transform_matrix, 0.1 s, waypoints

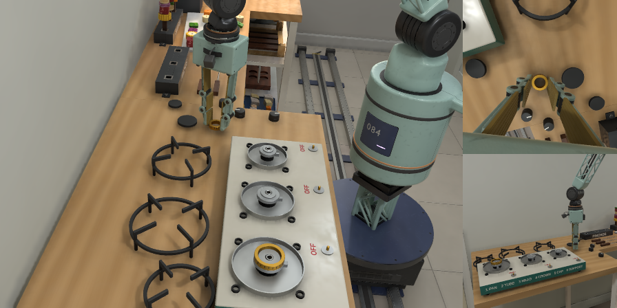R 678 -190 38, 0 0 -100, 38 -92 0, 39. Base. Camera 1406 683 743, -54 -60 -59, -77 63 7
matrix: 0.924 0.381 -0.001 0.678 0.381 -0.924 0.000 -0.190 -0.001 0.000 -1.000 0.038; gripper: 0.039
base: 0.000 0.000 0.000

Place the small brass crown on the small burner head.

matrix: 0.927 0.375 0.000 0.683 0.375 -0.927 0.000 -0.153 0.000 0.000 -1.000 0.112; gripper: 0.033
